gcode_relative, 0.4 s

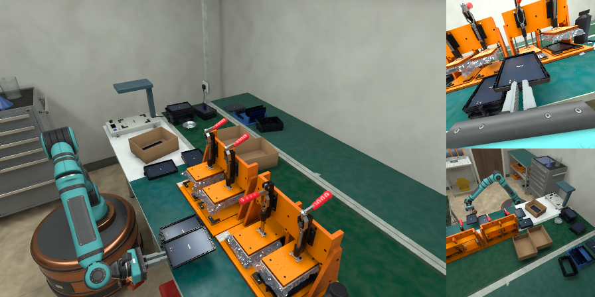R 287 -782 90, 98 -5 -17, -6 -100 -4, 10. Base. Camera 168 -1445 967, 42 73 -54, 86 -51 -1

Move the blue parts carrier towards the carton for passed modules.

G91 G1 X5.4 Y-13.6 Z-17.0 A-1.2 B2.4 C0.5 S0.0
